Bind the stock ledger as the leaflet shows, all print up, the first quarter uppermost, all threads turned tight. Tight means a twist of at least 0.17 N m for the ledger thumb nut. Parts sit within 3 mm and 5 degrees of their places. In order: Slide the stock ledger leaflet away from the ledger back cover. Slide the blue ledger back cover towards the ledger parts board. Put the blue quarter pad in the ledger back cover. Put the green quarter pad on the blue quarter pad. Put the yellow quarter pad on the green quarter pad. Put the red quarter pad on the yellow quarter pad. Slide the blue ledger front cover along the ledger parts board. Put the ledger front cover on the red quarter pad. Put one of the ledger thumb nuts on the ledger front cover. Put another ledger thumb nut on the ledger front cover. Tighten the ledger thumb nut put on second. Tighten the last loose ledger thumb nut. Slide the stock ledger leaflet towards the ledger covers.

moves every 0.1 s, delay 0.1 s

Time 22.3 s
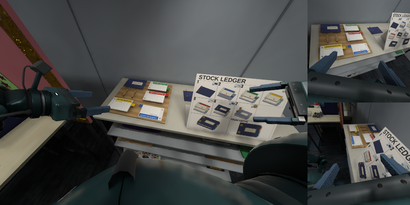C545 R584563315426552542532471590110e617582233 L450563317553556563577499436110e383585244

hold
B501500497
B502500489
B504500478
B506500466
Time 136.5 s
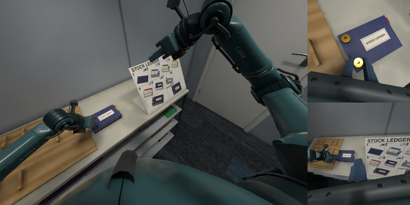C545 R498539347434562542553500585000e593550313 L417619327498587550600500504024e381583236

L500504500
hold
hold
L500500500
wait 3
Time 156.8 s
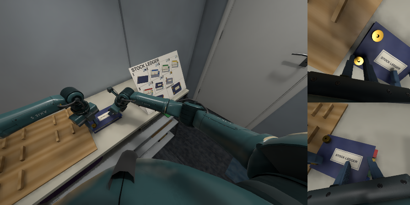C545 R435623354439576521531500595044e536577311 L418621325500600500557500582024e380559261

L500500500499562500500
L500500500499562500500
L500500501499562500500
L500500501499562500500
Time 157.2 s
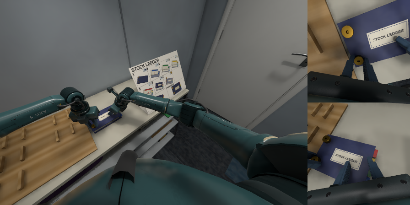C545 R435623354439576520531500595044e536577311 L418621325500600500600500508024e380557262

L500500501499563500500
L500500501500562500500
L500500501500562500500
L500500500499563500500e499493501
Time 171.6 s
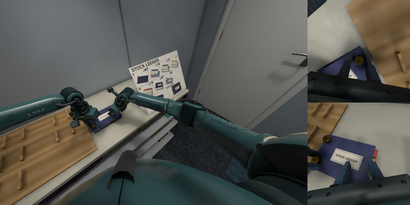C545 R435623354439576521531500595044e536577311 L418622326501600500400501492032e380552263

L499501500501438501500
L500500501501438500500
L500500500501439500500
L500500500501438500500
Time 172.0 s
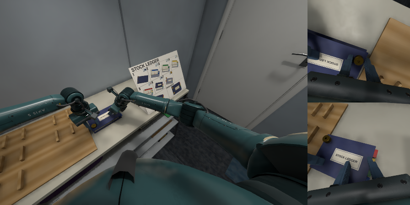C545 R435622354439576521531500595044e536577311 L418622326500600500444500417032e380552263

L500501499500439500500
L500500500500438500500
L500500501501438500500e500502499
L500500500501438500500
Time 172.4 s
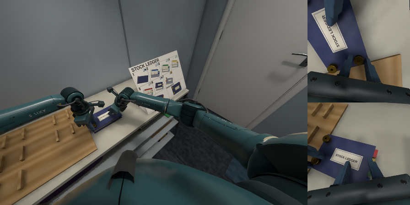C545 R435622354439576521531500595044e536577311 L418622326500600500529500404032e380554263

L500501500501438500500
L500501500500442500500
L500500501500462500500
L500500500
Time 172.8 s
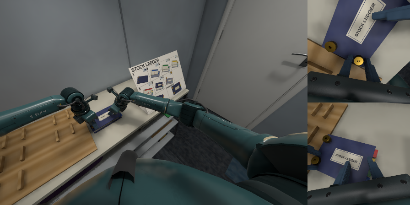C545 R435623354439576521531500595044e536577311 L418622326500600500590500457032e380556262

hold
hold
L500500501500525500477
L500500501500549500500
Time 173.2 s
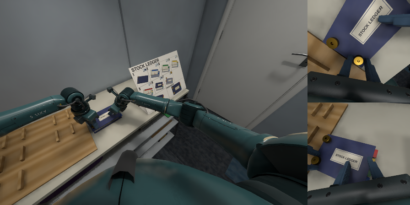C545 R435623354439576521531500595044e536577311 L418622325500600500591500460032e380556262

L500500500500561500500e499493501
L500501500499562500500
L500501500499563500500
L500501500499561500500
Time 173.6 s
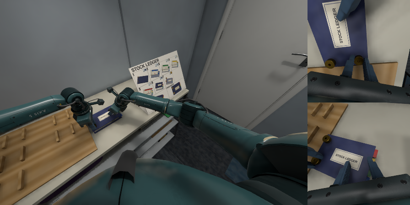C545 R435623354439576521531500595044e536577311 L418622326500600500529500404024e380554263

L499501500499562500500
L499501500499562500500
L499501500499562500500
L500501500499562500500
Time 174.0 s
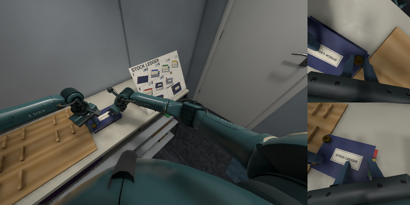C545 R435623354439576521531500595044e536577311 L418622326500600501444500417025e380553263

L500500500499563500500
L500500500499559500500
L500500500499538500500
hold
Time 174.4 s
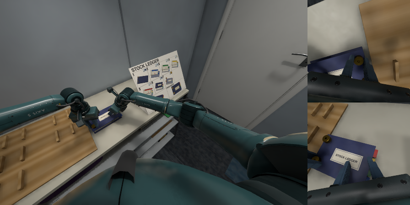C545 R435623354439576521531500595044e536577311 L418622325500600500401500486024e380552263

hold
hold
L500500501500513500500
L500500501500522500500
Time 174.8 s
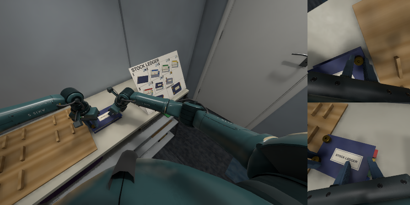C545 R435623354439576521531500595044e536577311 L418622325500600500400500492024e380552263

L500500500500518500500
L500500500
hold
hold
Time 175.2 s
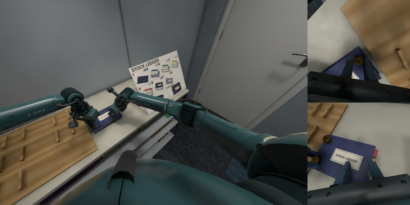C545 R435623354439576521531500595044e536577311 L418622325500600500401500512024e380552263

L500500500500500500514
hold
hold
hold
hold
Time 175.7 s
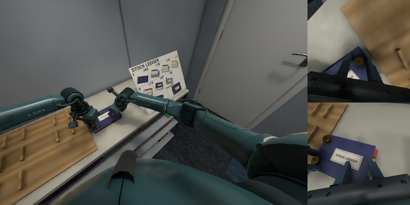C545 R435623354439576521531500595044e536577311 L418622325500600500401500512038e380552263

hold
L500499501500488500500
L500497501500466500500e500498501
L500495500500449500500
L500494500501443500500
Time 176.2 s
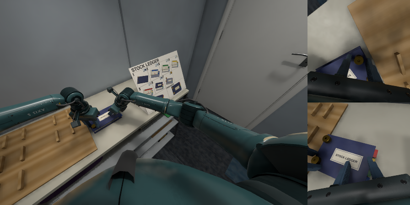C545 R435623354439576521531500595044e536577311 L418621326500600500400500490038e380552263

L499494500501442500500
L499494501500443500500
L499495502500442500500e500499500
L498496503500443500500e501498502
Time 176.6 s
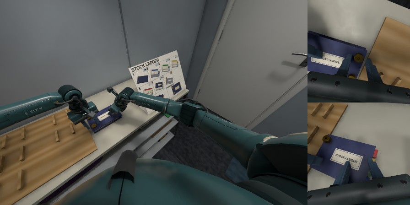C545 R435622354439576521531500595044e536577311 L417618326500600500440500420038e379552263

L496496505501443500500
L494497506501442500500
L494499506500442500500
L494499507500442500500
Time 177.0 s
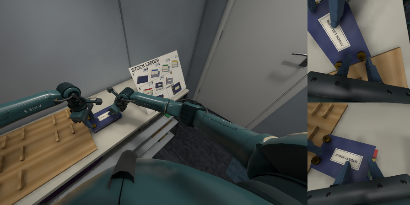C545 R435623354439576521531500595044e536577311 L416617327500600500518500402038e380552263

L495499507501442500500
L494499506501442501500
L494499506500443501500e502499503
L494499507500443500500
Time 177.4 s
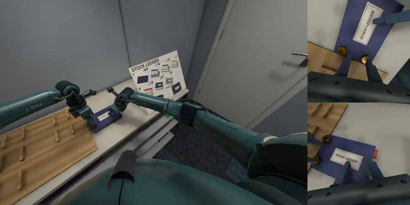C545 R435623354439576521531500595044e536577311 L414616330500600500585500447038e380553264

L495498507501443500500
L495499506501443500500
L494499507501442500500
L494499507500443500500
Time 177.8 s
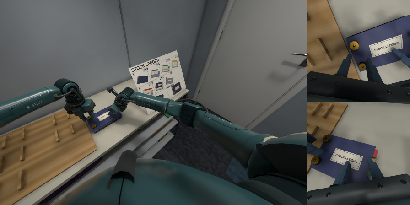C545 R435623354439576521531500595044e536577311 L411616333500600500596500527038e381553265

L494498506500443500500
L494499506500442501500
L494499506501443501500e502499503
L495499507501442501500e502498503
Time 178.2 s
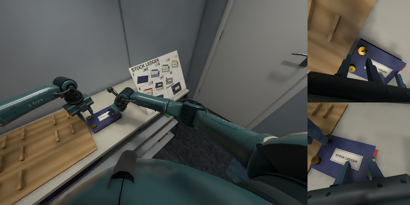C545 R435623354439576521531500595044e536577311 L409615335500600500546500589038e382555266

L494498507501442500500
L495499506500443500500
L495500505500442500500
L497502503501442500500
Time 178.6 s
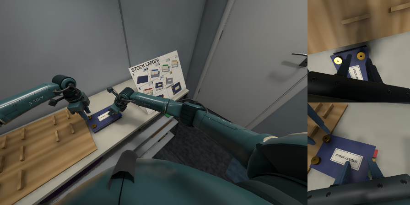C545 R435623354439576521531500595044e536577311 L406614338500600500465500594038e383555267

L498501502501455500500
L500501501500477500500
hold
hold
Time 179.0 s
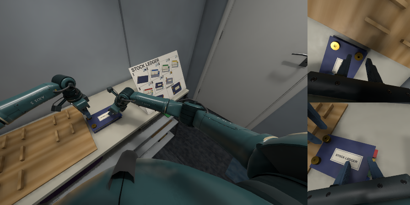C545 R435623354439576521531500595044e536577311 L406615339500600500417500556038e384556268

L500500500
L500503500
L499510500
L499515501
L500514500
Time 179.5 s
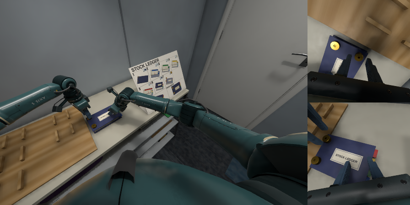C545 R435623354439576521531500595044e536577311 L406616339500600500417500556038e384557268

L500509500
L500505500
hold
hold
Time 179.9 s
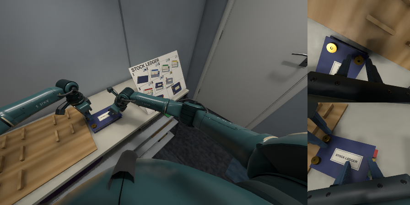C545 R435623354439576521531500595044e536577311 L406620339500600500417500556038e385558268

hold
L500500500500525500479
L500500500500550500500
L499500500499562500500
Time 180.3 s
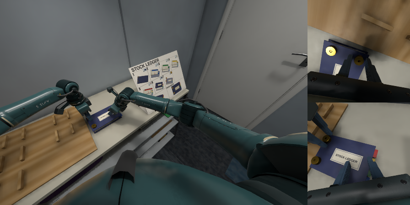C545 R435623354439576521531500595044e536577311 L406621339500600500432500574029e385558268

L500500500499562500500
L500500500499562500500
L500500500499562500500
L500500500499562500500
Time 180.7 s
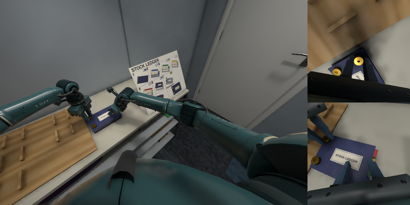C545 R435623354439576521531500595044e536577311 L406621339500600500515500599024e385557268

L500500500499562499500
L500500500499563500500
L500500500499562500500
L500500500499563500500
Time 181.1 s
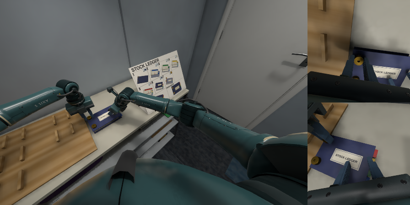C545 R435623354439576521531500595044e536577311 L406621339500600501586500550024e384556268

L500500500499562500500
L499500500499562500500
L499500500499562500500e500494502
L499500500499562500500
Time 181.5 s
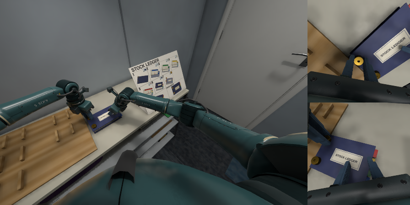C545 R435623354439576521531500595044e536577311 L406621339500600500593500464024e384555268

L499500500499562500500
L499500500499562500500
L499500500499563500500
L499500500499562500500
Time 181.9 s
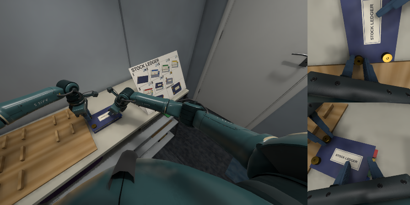C545 R435623354439576521531500595044e536577311 L406621339500600500530500405024e384554269

L499500500499562500500
L499500500499562500500
L499500501499562500500
L499500501499562500500
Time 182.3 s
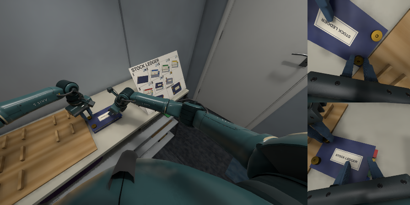C545 R435623354439576521531500595044e536577311 L406621339501600501444501417024e384553268

L499500500499562500500
L499500500499563501500
L500500500499558501500
L500500500499538500500
